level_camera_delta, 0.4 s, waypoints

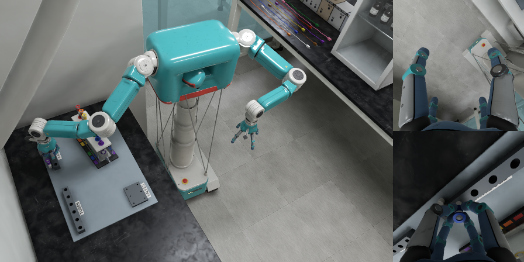R -584 1417 904, 1 100 0, 81 -1 58, 12, tips 0 -12 124, 15 0 123, 0 13 124, -14 0 123. L 373 1331 1014, 0 100 0, -90 0 -44, 126, tips 0 73 123, 73 0 123, 0 -73 123, -73 0 123. Base. Camera 1483, 7 79 61, 100 -9 0

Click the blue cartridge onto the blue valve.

R503472501500498500498t500504498i494500497m500493496r508500497 L500500500 B500500500
